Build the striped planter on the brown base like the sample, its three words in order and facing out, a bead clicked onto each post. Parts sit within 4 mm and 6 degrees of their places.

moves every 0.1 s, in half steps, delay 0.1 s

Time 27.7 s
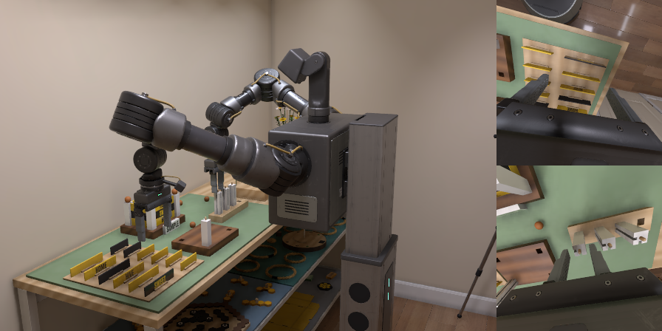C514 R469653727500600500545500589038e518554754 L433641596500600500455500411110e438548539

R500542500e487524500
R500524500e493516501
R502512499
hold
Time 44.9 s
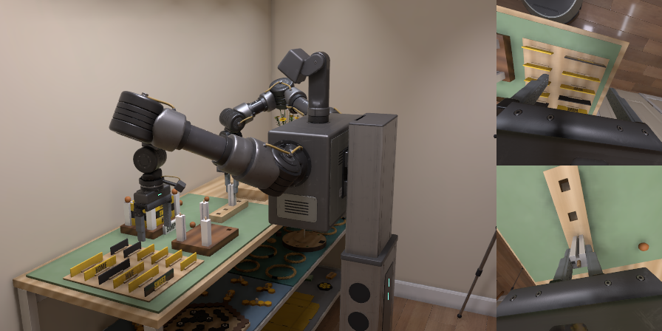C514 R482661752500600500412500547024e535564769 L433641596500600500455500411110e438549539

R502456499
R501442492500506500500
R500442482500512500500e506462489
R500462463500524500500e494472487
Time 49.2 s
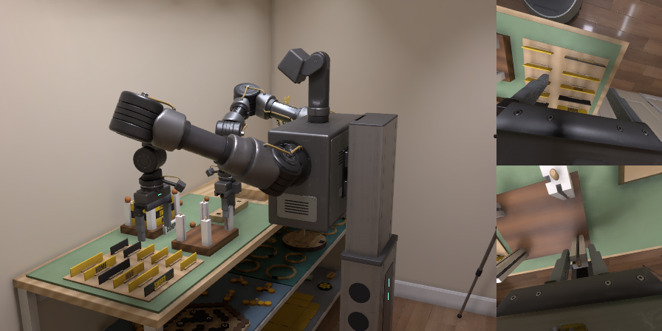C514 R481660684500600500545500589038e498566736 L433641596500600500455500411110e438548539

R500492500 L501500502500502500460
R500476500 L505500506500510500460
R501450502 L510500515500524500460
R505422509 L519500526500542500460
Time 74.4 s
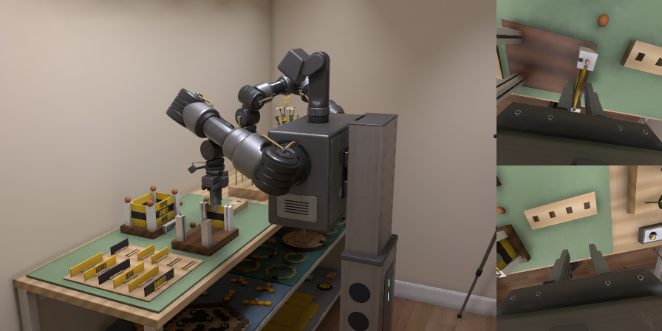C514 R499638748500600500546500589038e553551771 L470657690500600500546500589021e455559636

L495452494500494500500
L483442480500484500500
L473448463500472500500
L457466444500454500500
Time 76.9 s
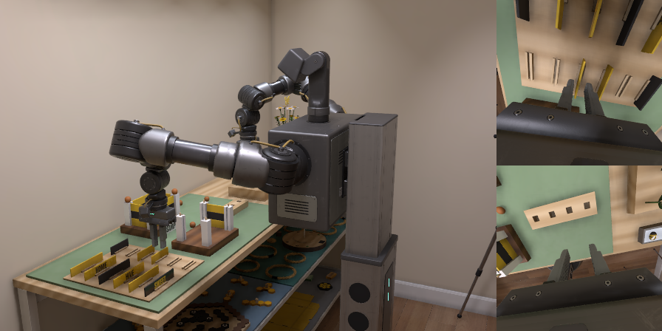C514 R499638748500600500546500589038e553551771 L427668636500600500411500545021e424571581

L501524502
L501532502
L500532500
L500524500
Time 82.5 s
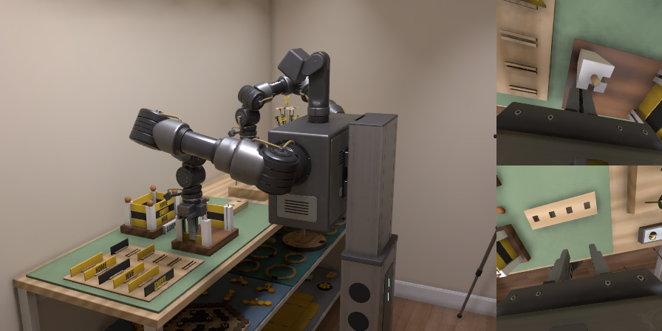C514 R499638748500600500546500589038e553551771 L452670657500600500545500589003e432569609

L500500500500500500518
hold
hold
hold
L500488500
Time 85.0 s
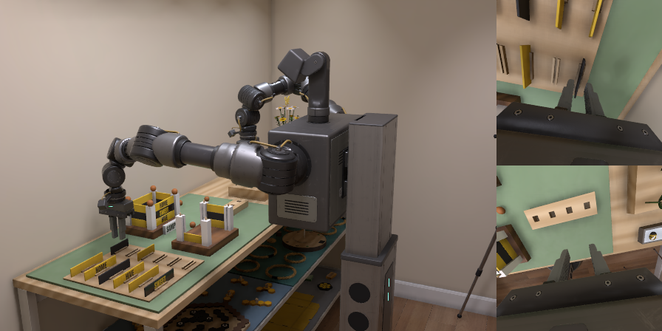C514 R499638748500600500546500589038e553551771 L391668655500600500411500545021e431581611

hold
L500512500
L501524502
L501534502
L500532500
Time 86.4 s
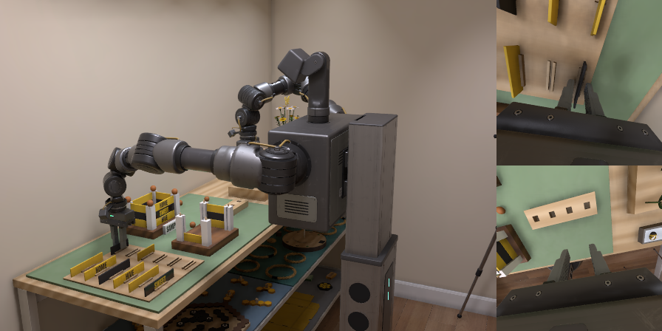C514 R499638748500600500546500589038e553551771 L391676655500600500411500546010e431586612

hold
hold
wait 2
L500490500
L503476500500502500500
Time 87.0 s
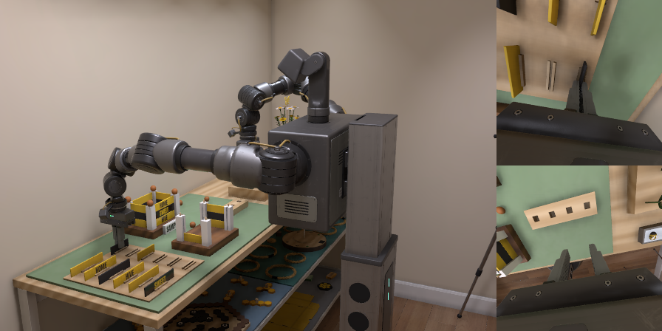C514 R499638748500600500546500589038e553551771 L391676655500600500411500546003e431586612

L516454500500510500500
L531438499500522500500
L554426501502538499500
L575424501500554497500e499418459
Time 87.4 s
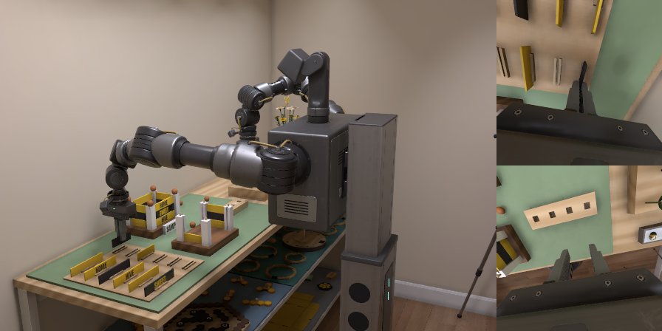C514 R499638748500600500546500589038e553551771 L395666655499600500417500555003e430576606

L599422502499572498500
L619424503499586498500
L633426504499594498500
L635434503499598498500
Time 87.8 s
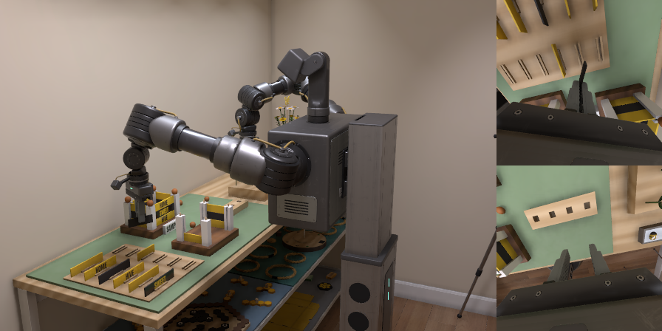C514 R499638748500600500546500589038e553551771 L416650656499600500457500590003e432558599

L632450502499596498500
L619470503500586497500e524452506
L602486505500574497500
L579500503499558498500
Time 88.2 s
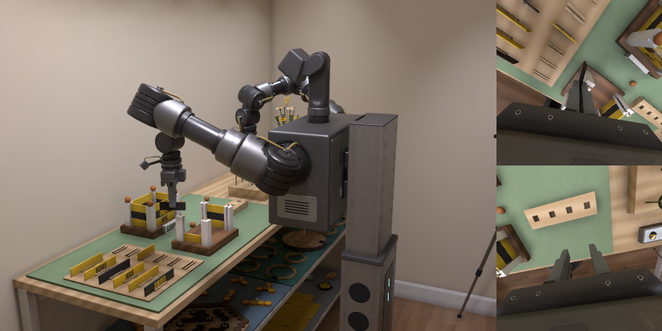C514 R499638748500600500546500589038e553551771 L440641656499600500514500599003e435549599

L554518501499540498500
L531530502500524497500
L514524501
L504510499
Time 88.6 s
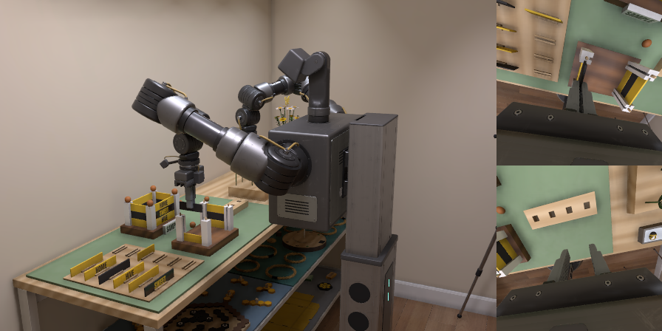C514 R499638748500600500546500589038e553551771 L452644657500600500544500590003e437549602

L502500499500500500500
hold
hold
hold
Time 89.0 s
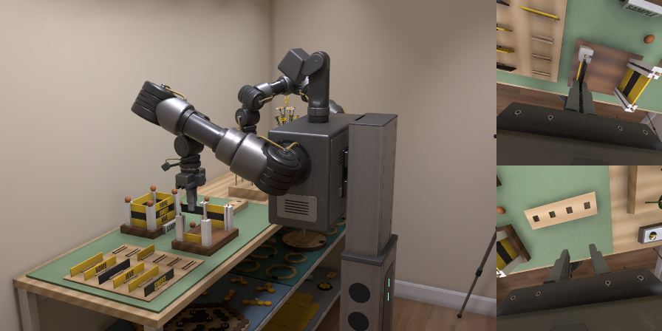C514 R499638748500600500546500589038e553551771 L453645657500600500545500589003e437550603

hold
L500510500
L503520500
L503522500
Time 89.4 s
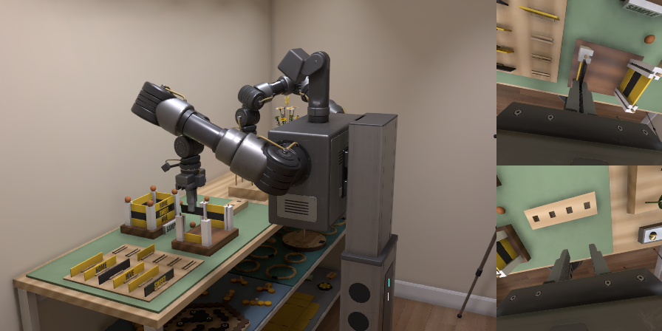C514 R499638748500600500546500589038e553551771 L453647657500600500545500589003e436551603

L500522500
L500530500
L500540500
L500550500
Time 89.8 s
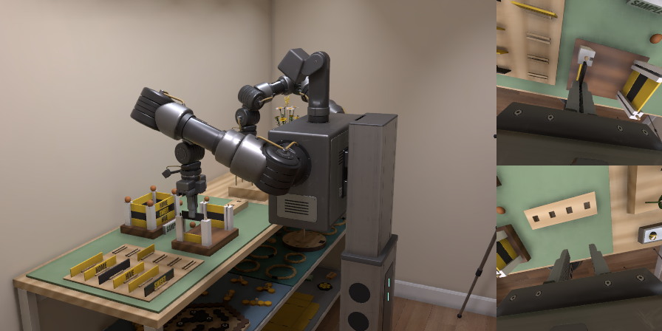C514 R499638748500600500546500589038e553551771 L453652657500600500545500589003e435554604

L500556500
L500548500
L500532500
L500514500
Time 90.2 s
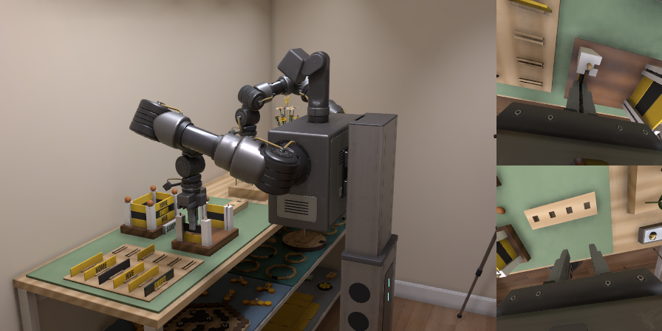C514 R499638748500600500546500589038e553551771 L453663657501600500545500589003e433563607

hold
L502500499
hold
L500500500500500500518
hold
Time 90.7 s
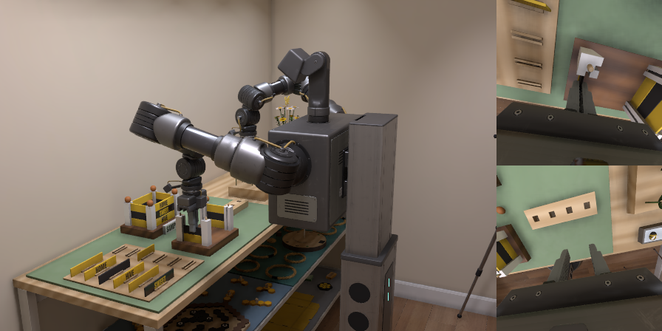C514 R499638748500600500546500589038e553551771 L453664657500600500545500589003e433563607

hold
hold
hold
hold
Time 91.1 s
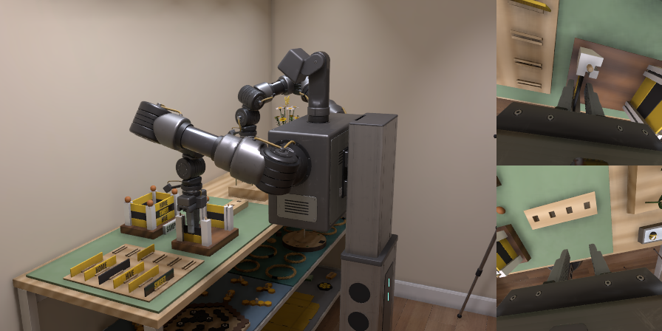C514 R499638748500600500546500589038e553551771 L453664657500600500545500589021e433563607

L500496497
L499478498500498500500e506480498
L496456498500494500500e509462489
L488432495500484500500
L475420490500470500500
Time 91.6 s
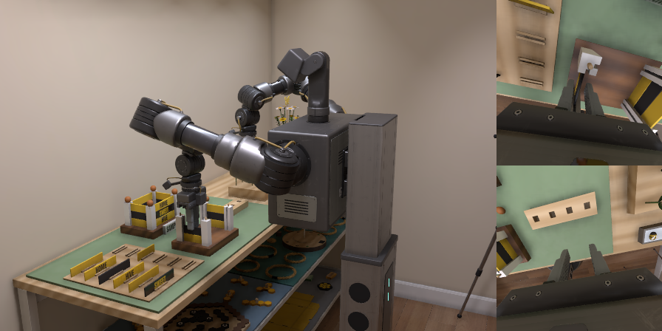C514 R499638748500600500546500589038e553551771 L452659657500600500544500590021e434559606

L459442483500452500500
L446480478500438500500
L435510474500426500500
L430526474500418500500e479528470
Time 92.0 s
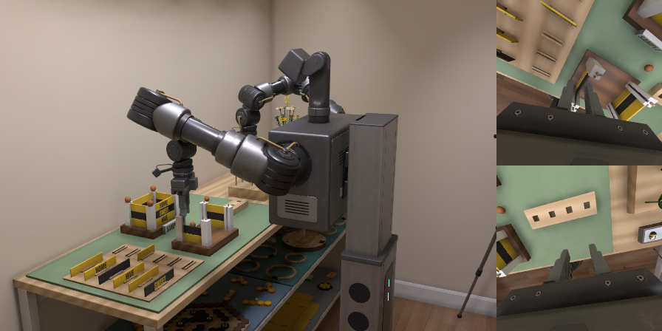C514 R499638747500600500546500589038e553551771 L443648653500600500507500600021e432555596

L428542472500416500500
L430548474500416500500
L431554472498416501500
L432554474498418501500
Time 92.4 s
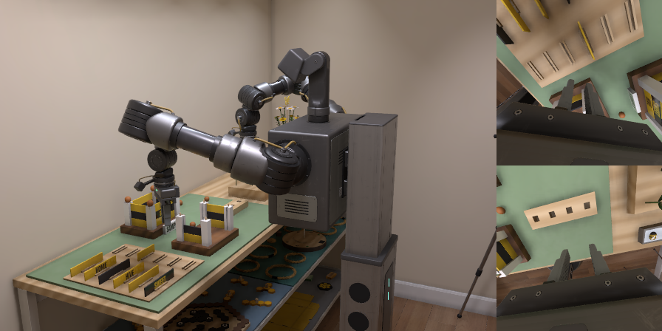C514 R499638748500600500546500589038e553551771 L428657647500600500448500586021e428564591

L442550476500430500500
L453542480501444502500
L468528488501462502500e495520494
L481516493500476500500
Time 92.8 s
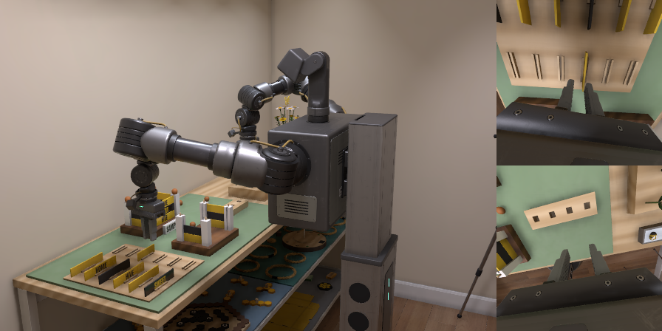C514 R499638748500600500546500589038e553551771 L417667643500600500415500552021e425573587

L492506497500490500500
hold
hold
hold
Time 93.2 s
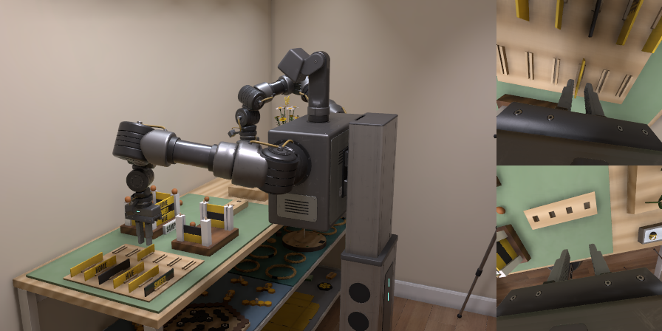C514 R499638748500600500546500589038e553551771 L415668642500600500411500546021e425573587

hold
L500512500
L500524500
L500532500
L500532500
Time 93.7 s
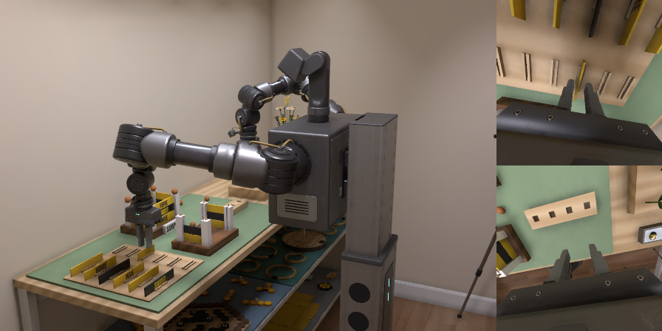C514 R499638748500600500546500589038e553551771 L415671642500600500411500546021e425575588

L500526500
L500514500
L503506500
hold
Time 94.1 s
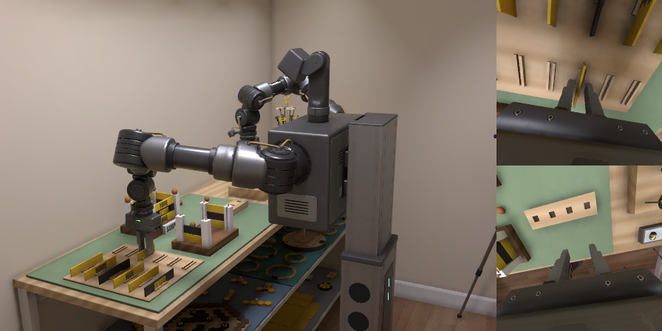C514 R499638748500600500546500589038e553551771 L415676642500600500411500546021e424579588

L500500500
L500500500500498500479
L500500500
hold
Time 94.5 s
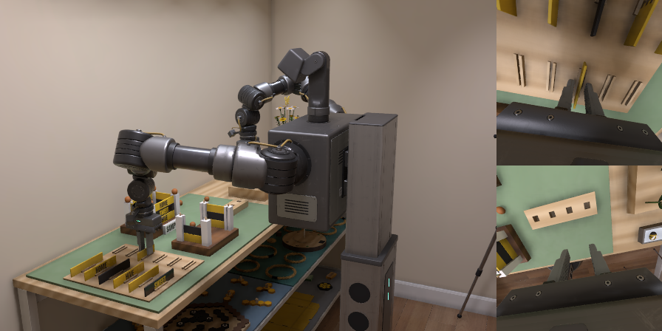C514 R499638748500600500546500589038e553551771 L415676642500600500411500545016e424579588

hold
hold
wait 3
L500490500
L503476500500504500500
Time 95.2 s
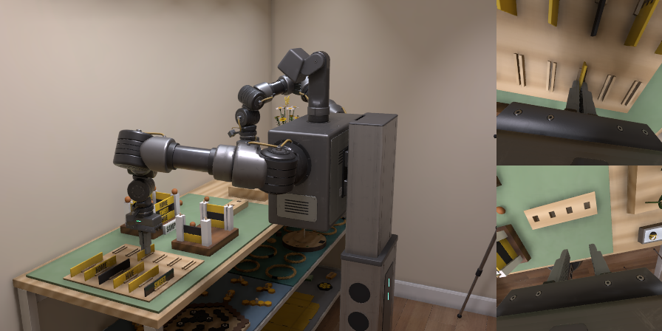C514 R499638748500600500546500589038e553551771 L415676642500600500411500546003e424578588

L510456502500514500500
L521438506500524500500
L536426514500542500500
L551424519500560500500e517436514
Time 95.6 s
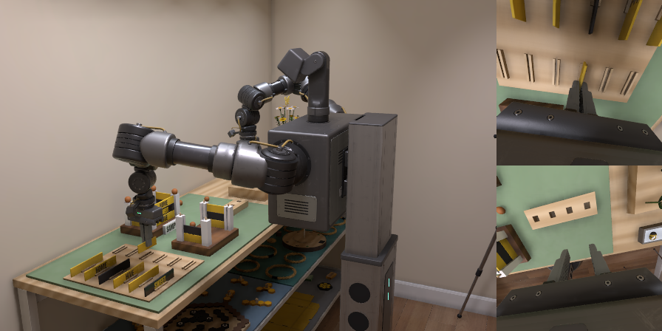C514 R499638748500600500546500589038e552551771 L417668643500600500415500553003e425573588

L562426526500574500500e523430520
L569426528500582500500
L575428528500586500500
L573438527500586500500
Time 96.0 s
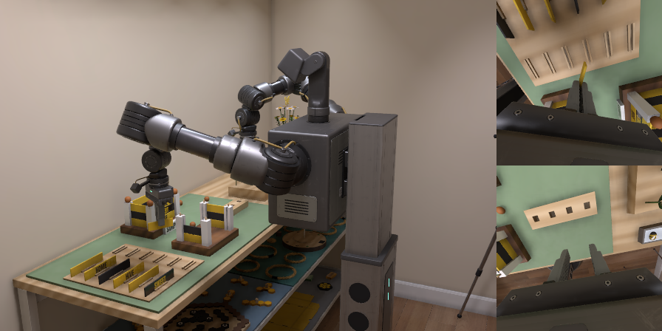C514 R499638748500600500546500589038e553551771 L429652648500600500452500588003e429559591

L572456528499586498500
L569476528499584498500
L561494524500574500500e522478534
L551504519500560500500
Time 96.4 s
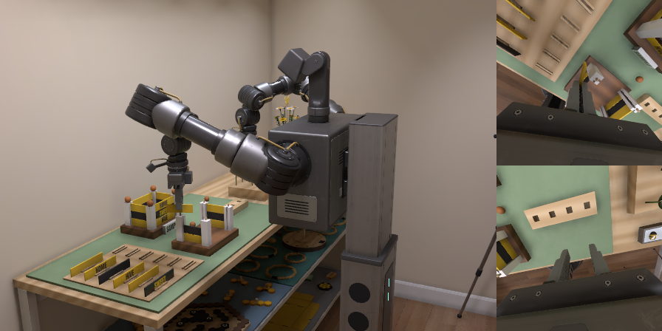C514 R499638748500600500546500589038e552551771 L446642654500600500520500598003e436549599

L536512511500542500500
L522516507502526499500
L508514503502512499500
hold
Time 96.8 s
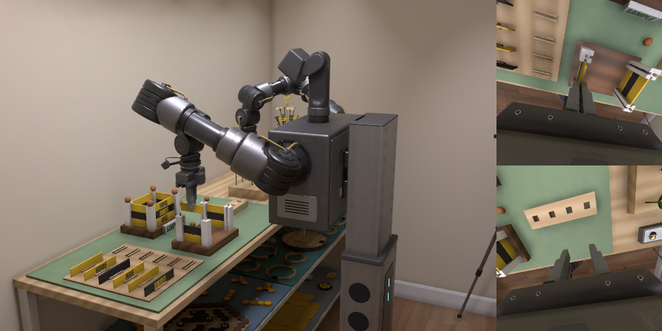C514 R499638748500600500546500589038e553551771 L453645657500600500545500589003e437550602

hold
hold
hold
hold
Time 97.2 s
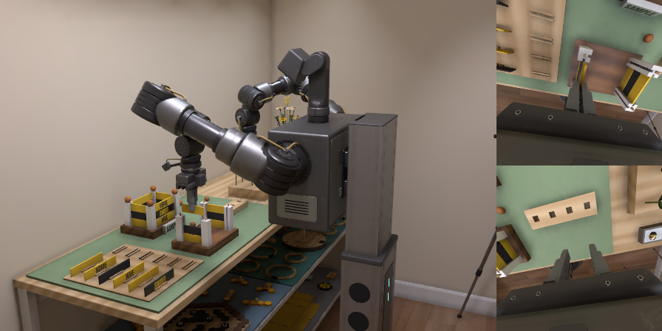C514 R499638748500600500546500589038e553551771 L453645657500600500546500589003e437550603

hold
L500510500
L500518500
L499522498
L497522500
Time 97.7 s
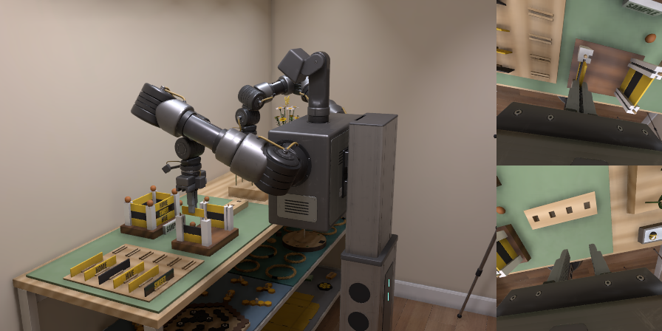C514 R499638748500600500546500589038e553551771 L453648657500600500546500589003e436552603

L500528500
L500534500
L500534500
L502528499
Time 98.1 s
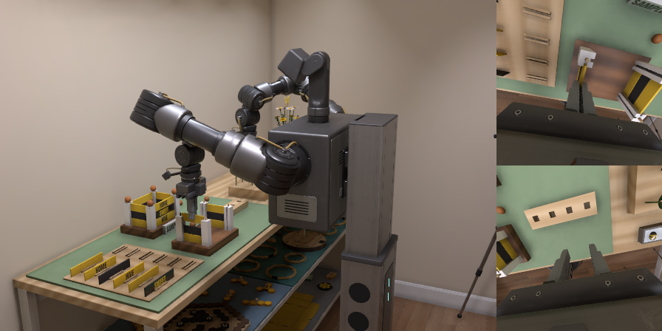C514 R499638748500600500546500589038e553551771 L452654657500600500546500589003e435555604

L502516499
hold
hold
L500500500500500500518
hold
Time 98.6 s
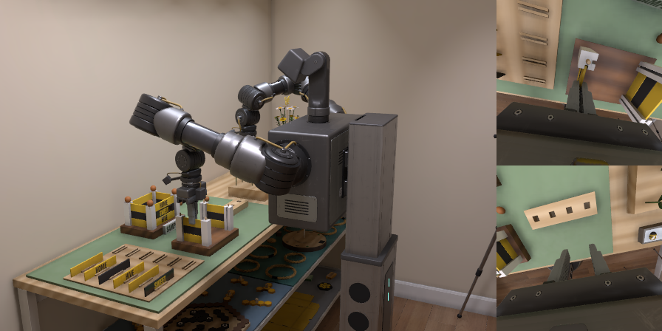C514 R499638748500600500546500589038e553551771 L453657657500600500546500589003e434558605

hold
hold
L500494500
L499474498500498500500
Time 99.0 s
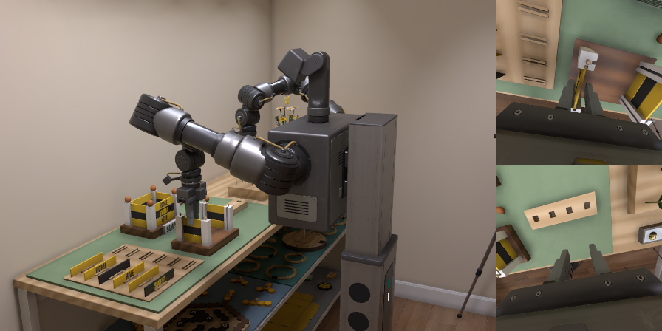C514 R499638748500600500546500589038e553551771 L453657657500600500546500589021e434558605

L496454493500494500500
L492444478500484500500e505456466
L482448460500472500500e502460451
L468470438500456500500
